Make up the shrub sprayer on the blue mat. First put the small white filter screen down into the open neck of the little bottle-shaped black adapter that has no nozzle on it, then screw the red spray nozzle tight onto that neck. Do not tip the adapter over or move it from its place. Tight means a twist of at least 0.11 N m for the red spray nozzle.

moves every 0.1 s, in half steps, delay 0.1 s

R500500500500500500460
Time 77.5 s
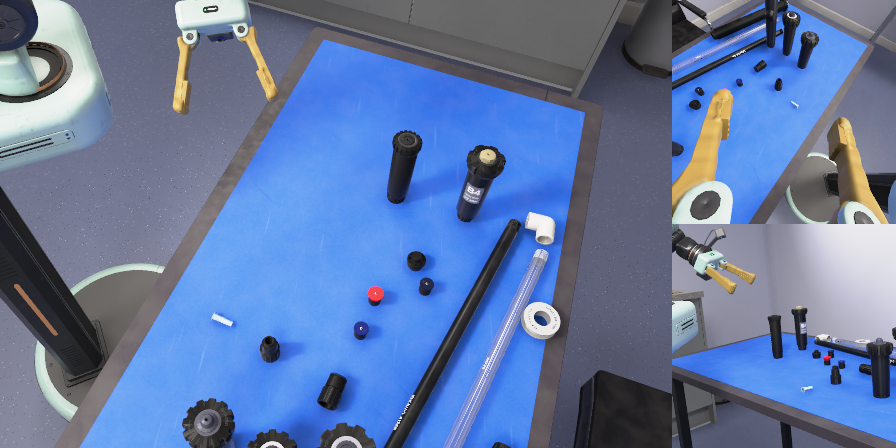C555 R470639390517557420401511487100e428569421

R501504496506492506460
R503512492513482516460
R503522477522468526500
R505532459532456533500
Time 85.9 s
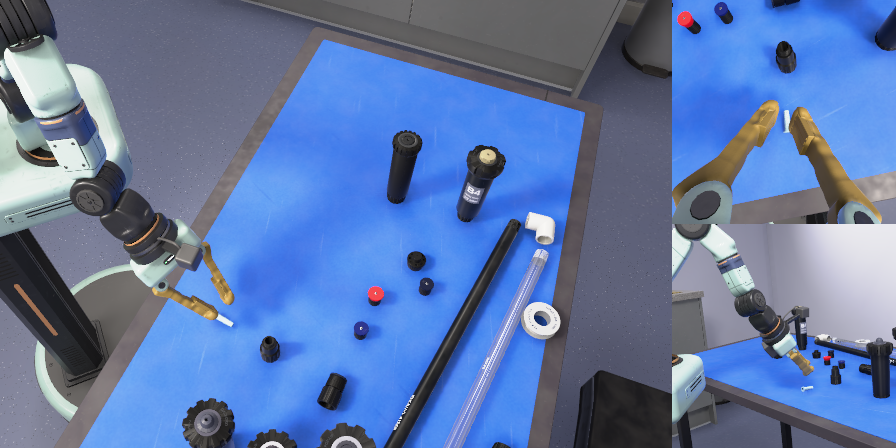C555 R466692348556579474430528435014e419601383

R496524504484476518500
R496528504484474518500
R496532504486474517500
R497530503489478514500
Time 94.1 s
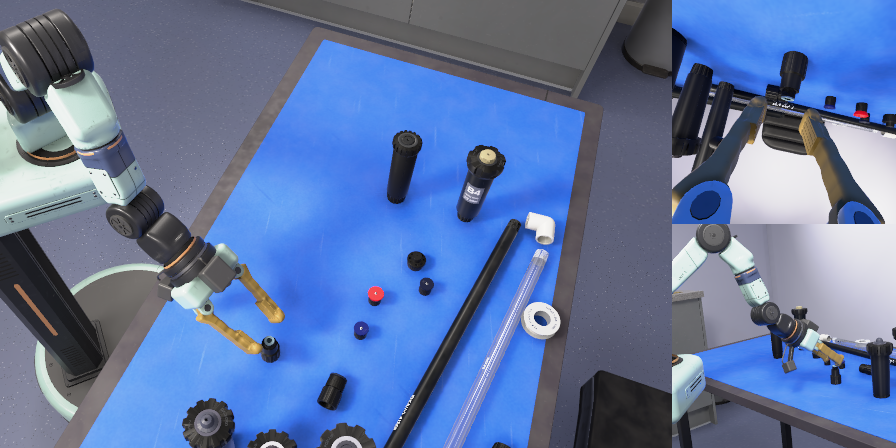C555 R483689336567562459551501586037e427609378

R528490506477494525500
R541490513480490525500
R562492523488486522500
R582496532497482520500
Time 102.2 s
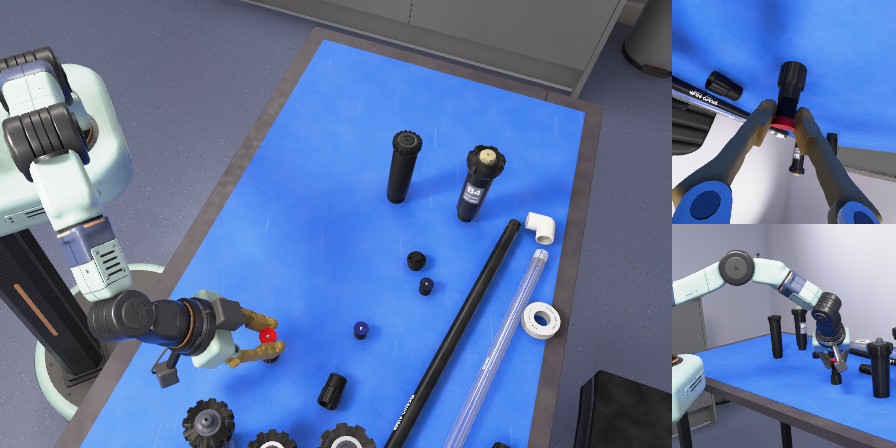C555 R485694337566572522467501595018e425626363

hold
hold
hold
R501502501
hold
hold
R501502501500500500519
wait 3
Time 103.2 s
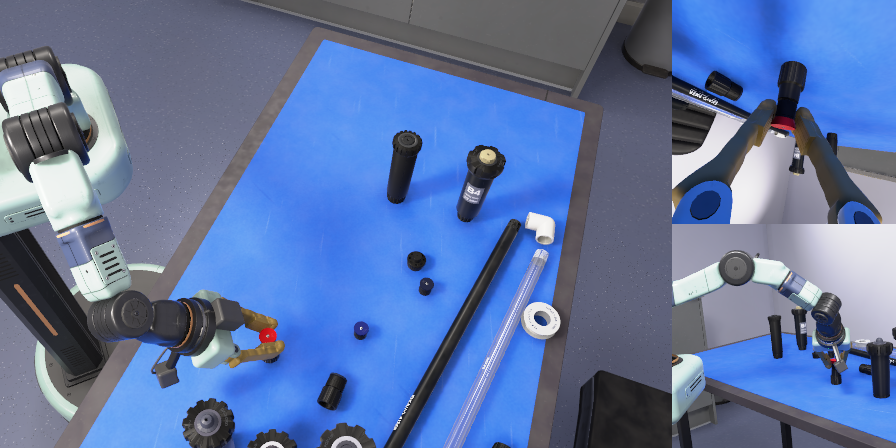C555 R485694337566572522467501595019e426626363

R501500501
hold
R497498500500500506500
R496498499497498514500
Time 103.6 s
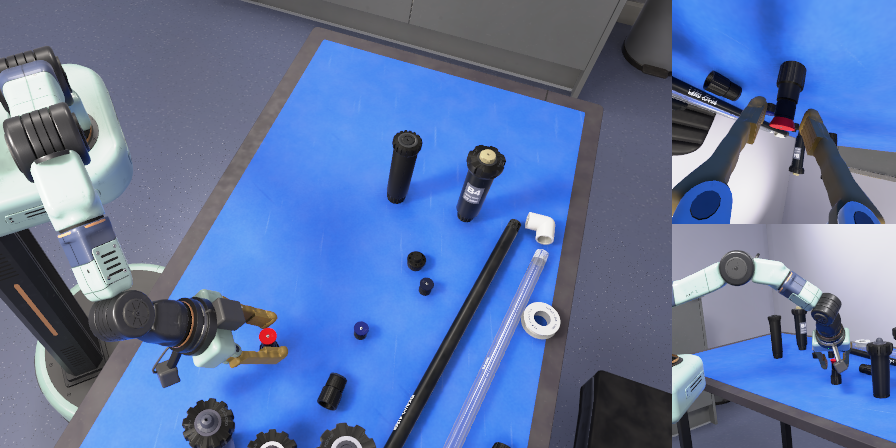C555 R485694337566572522467500594037e426626363

R497498497493496521500
R497500497491496523500
R499500499491496523500
R500500500491496523500
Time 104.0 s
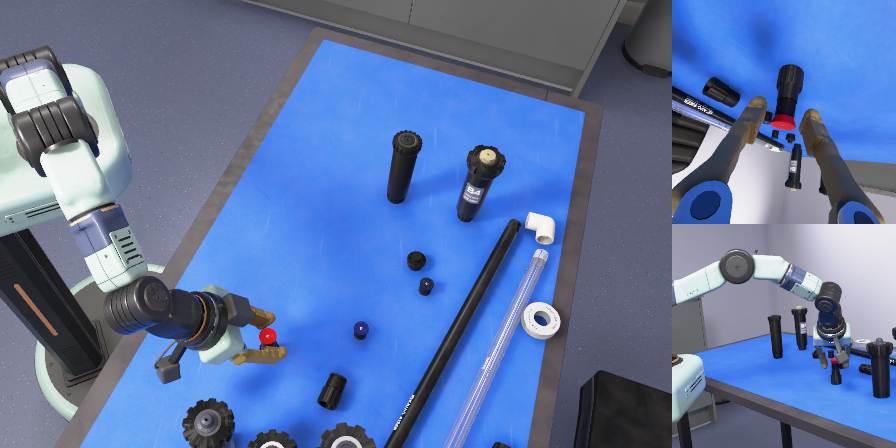C555 R485694337554582520465500594037e428625364

R500502500491496523500
R499502501491496523500
R499500499493498518500
hold
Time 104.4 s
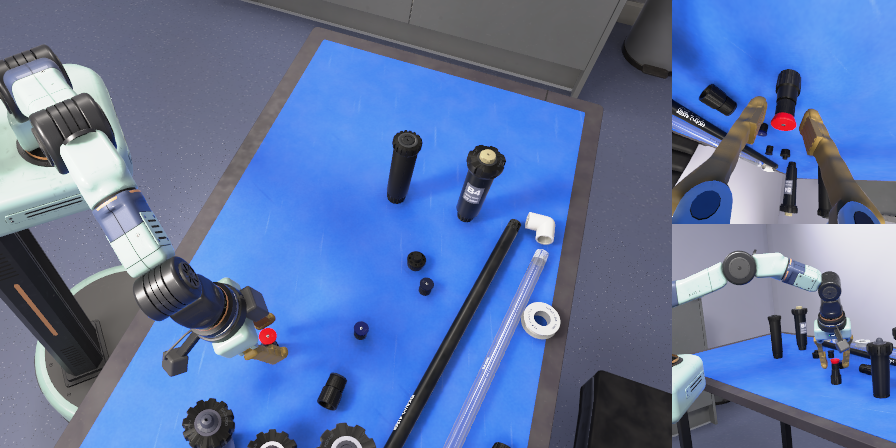C555 R485694337541590517463500593037e431626366

hold
hold
R497500500
R497498500500500500463
hold
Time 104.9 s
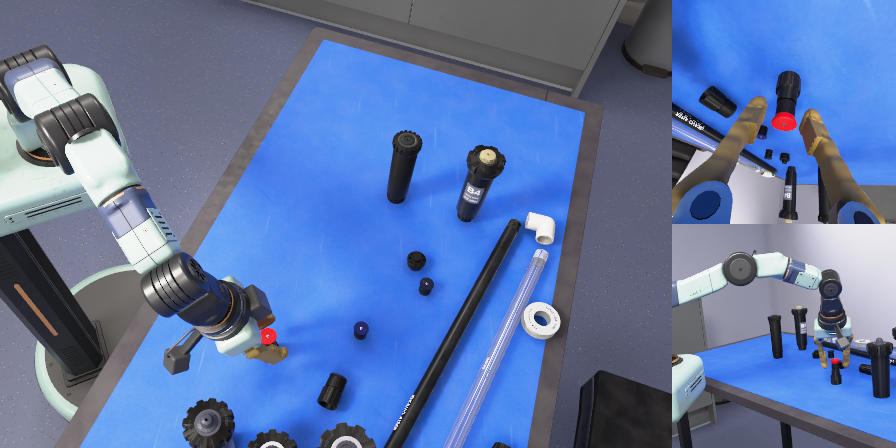C555 R484694337538591515462500593037e432627367

hold
hold
hold
hold
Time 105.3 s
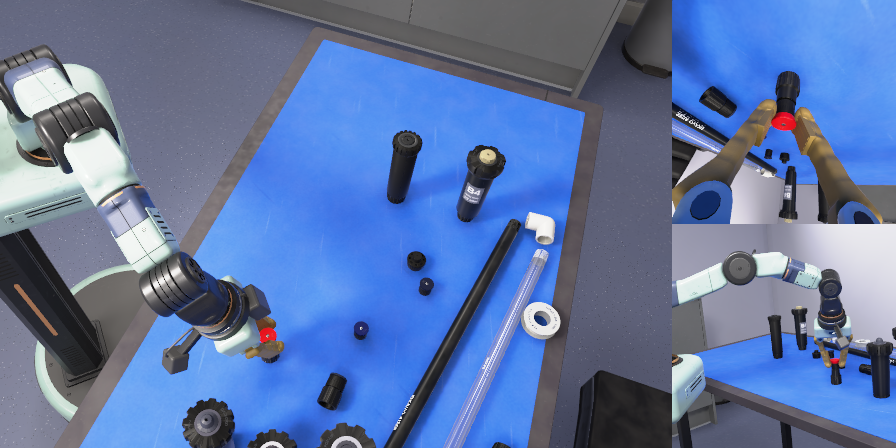C555 R484693336538591515462500593018e432626367

R500502500
R501510501
R503520503500502500500
R504522501500512500500
R503522500501526501500
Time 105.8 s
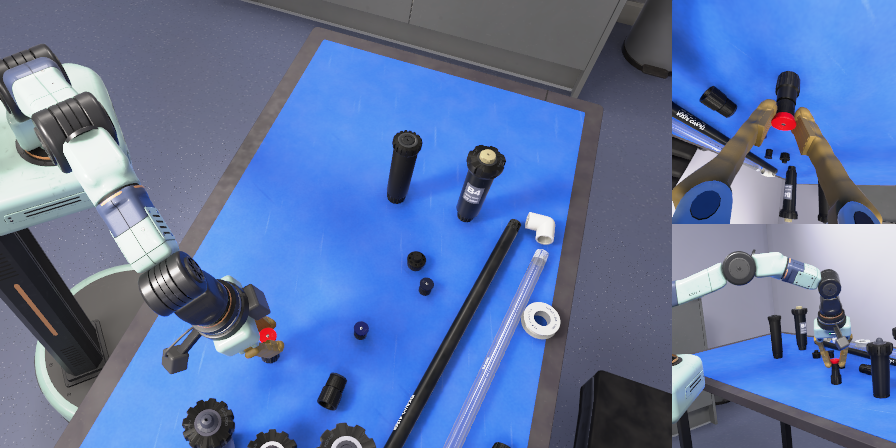C555 R484694337538591514463501593018e432626367

R503522500503534503500
R503522500503536503500
R503522500503540503500
R503522500503544503500
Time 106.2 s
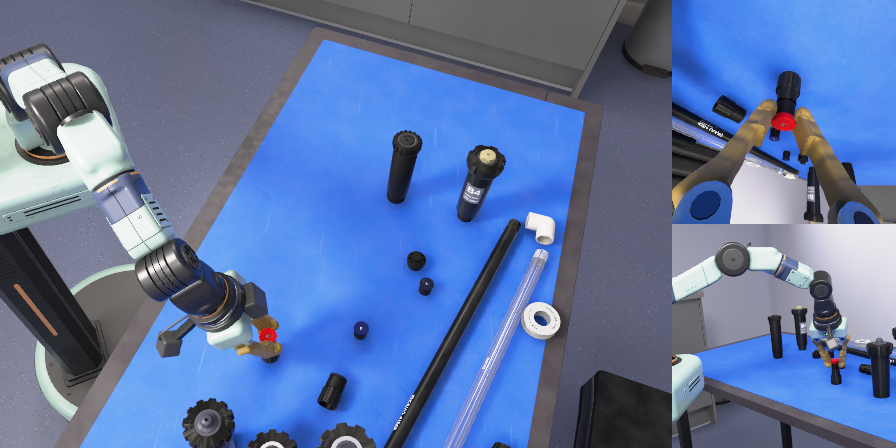C555 R484694336541591506484501599018e431621369

R503522500503546503500
R503522500503550503500
R503522500503554503500
R501522499503558503500
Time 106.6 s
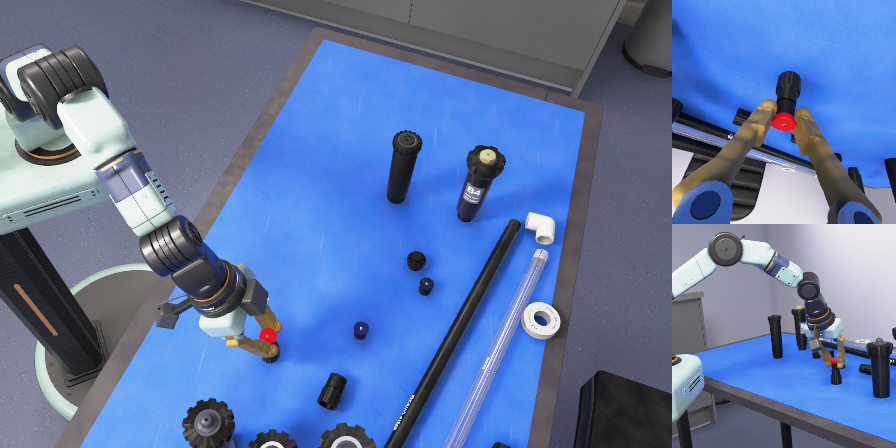C555 R484694336541591492517501599018e431616374

R501522499503562503500
R501522499504564501500
R501522499504566501500
R501522499504568501500
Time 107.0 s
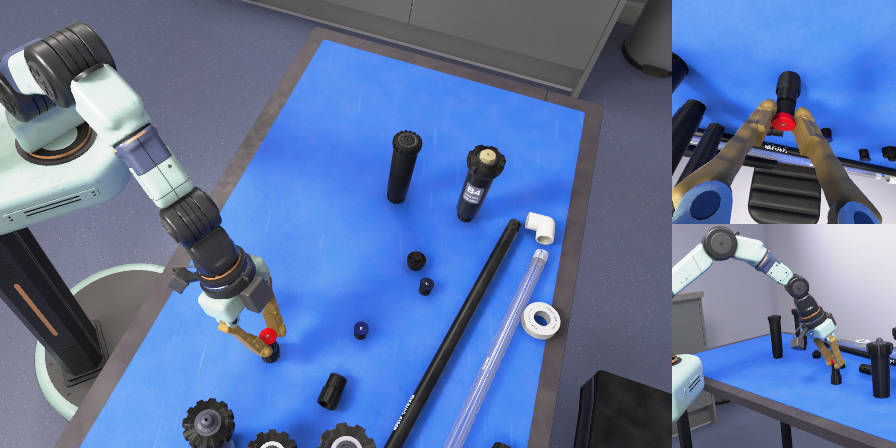C555 R484694336535591477552501585018e433613378

R501520499504568501500
R500520497503566500500
R500520497503564500500
R500520497503562500500
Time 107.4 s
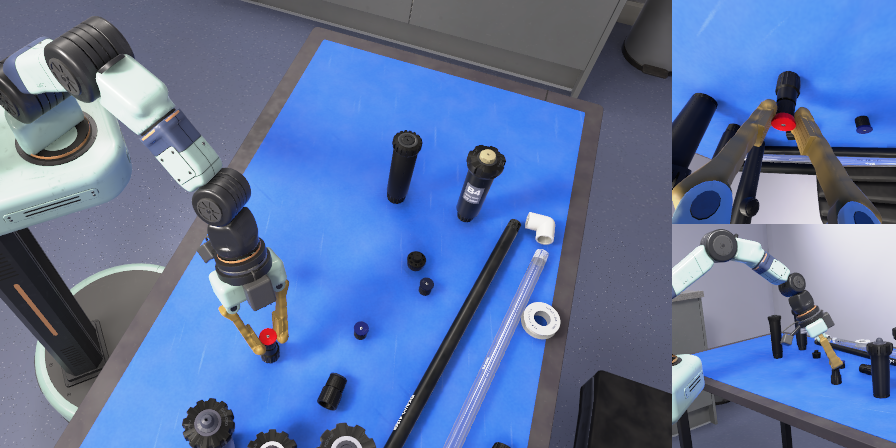C555 R484694335519591463589500546018e437614382

R499520499503558500500
R499520499503554500500
R499520499501550501500
R499520499501546501500
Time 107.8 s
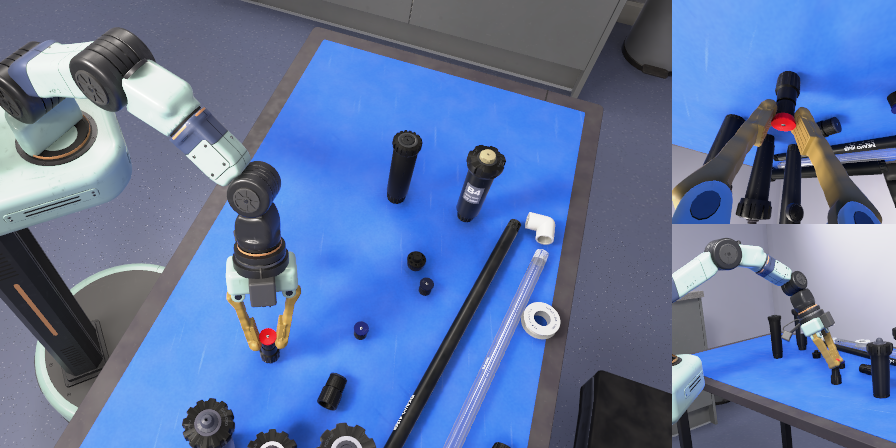C555 R483694335503591459600499507018e442619383

R499520499503542500500
R499520499503540500500
R499520499503538500500
R499520499503534500500
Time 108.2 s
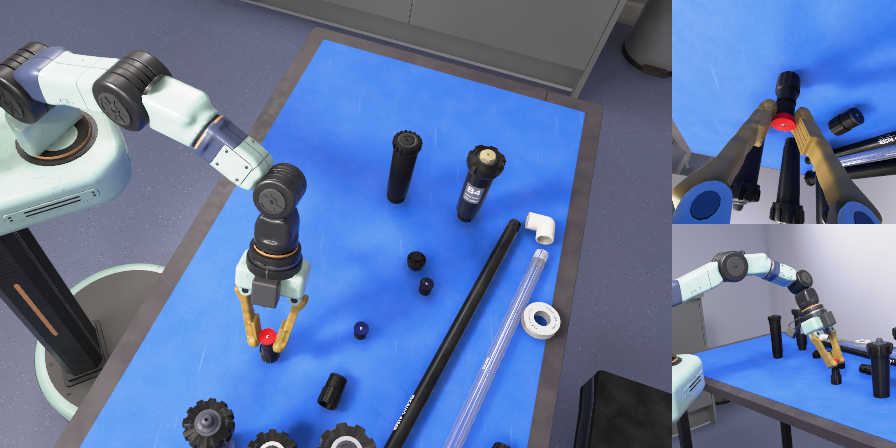C555 R483694335491591460597499476018e446627383

R499520499503520500500
R501520499501508501500
hold
hold
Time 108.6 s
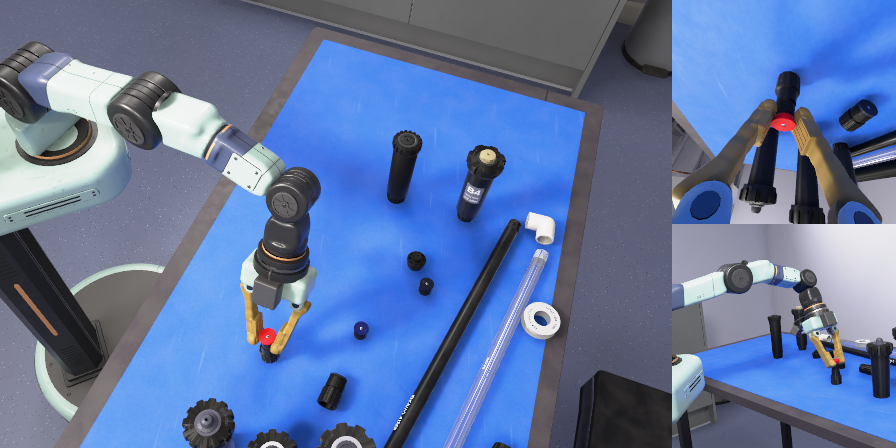C555 R483694335485591461592499462018e448633382

hold
R500512500
R501504501503500500516
R501502501
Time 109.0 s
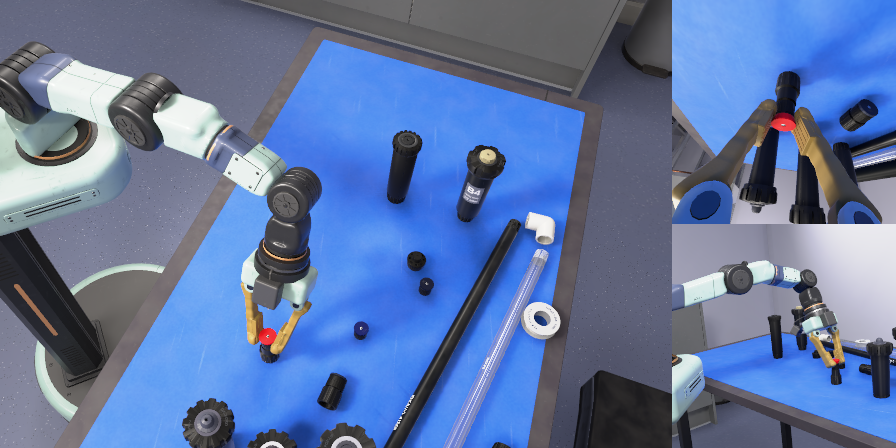C555 R483694335485591462592499461018e448633382

hold
hold
hold
hold
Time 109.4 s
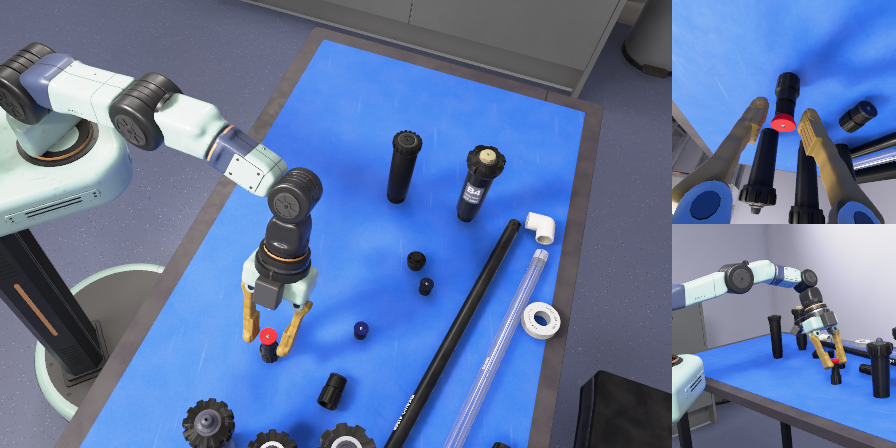C555 R483694336485591462592500462034e448633382

R500500500500496500500
R501498499500478500500
R501496499500456500500
R500496500500440500500
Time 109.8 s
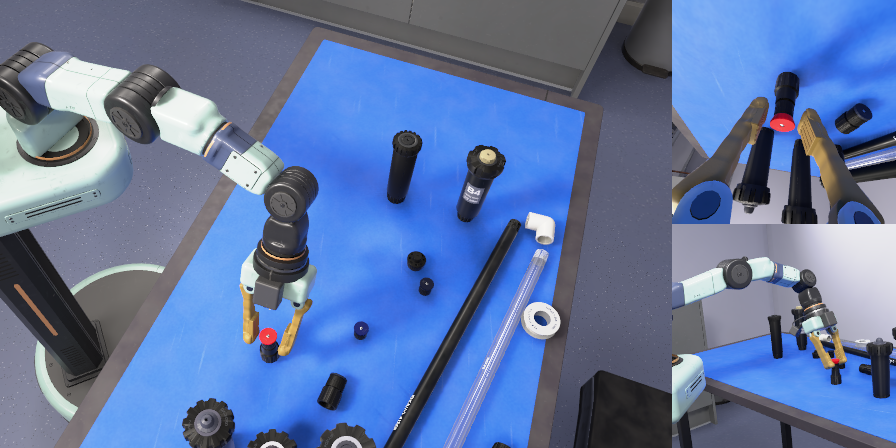C555 R484694335489591461596500472034e447630382

R501498501500432500500
R503500503500422500500
R501502501500414500500
R501502501500416500500
